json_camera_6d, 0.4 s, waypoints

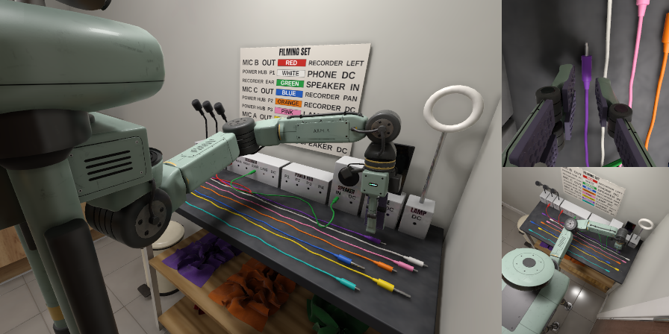R 309 143 616, 6 95 30, -62 27 -73, 19. Base. Camera 1252, 3 -93 -37
{"arm": {"position": [0.309, 0.143, 0.616], "rotation": [0.780, 0.148, -0.608, -0.623, 0.273, -0.733], "gripper": 0.019}, "base": [0.000, 0.000, 0.000]}

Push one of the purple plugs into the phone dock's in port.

{"arm": {"position": [0.309, 0.149, 0.618], "rotation": [0.781, 0.144, -0.607, -0.621, 0.273, -0.735], "gripper": 0.015}, "base": [0.000, 0.000, 0.000]}
